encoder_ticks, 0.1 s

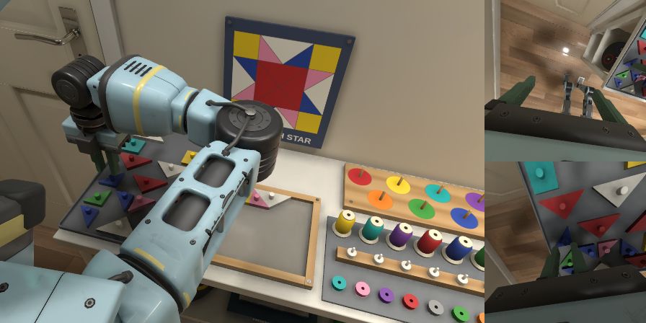R joints 123 23 -89 103 91 -91 85, 480 -57 58, -1 1 -100, -10 -100 -1, 22. L joints 145 50 -82 115 115 -106 70, 421 223 241, 0 0 -100, 0 -100 0, 110. Torso joints 325. Camera 29 -382 579, 71 6 -70, 14 -99 6
3445,2313,1038,3215,3085,1018,3013,22,3703,2616,1111,3357,3355,845,2842,110,325

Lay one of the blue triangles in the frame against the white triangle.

3425,2315,1026,3214,3064,1033,3010,23,3703,2616,1111,3357,3355,844,2842,110,325
